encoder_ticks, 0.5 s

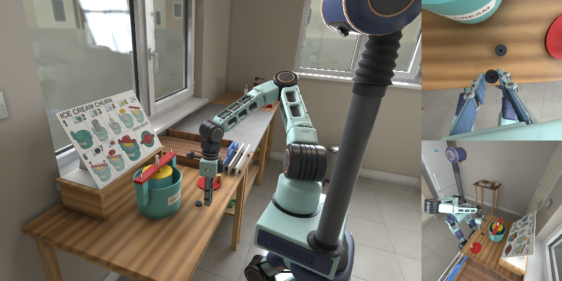R joints 65 63 83 138 -76 66 -134, 349 6 71, 0 0 -100, 36 -93 0, 28. Torso joints 312. Base. Camera -73 742 687, 46 -79 -40, -86 -51 4
2793,2766,2993,3615,1184,2799,528,28,312,0,0,2048

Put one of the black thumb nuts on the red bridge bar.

2678,2729,3125,3490,1337,2912,418,18,312,0,0,2048
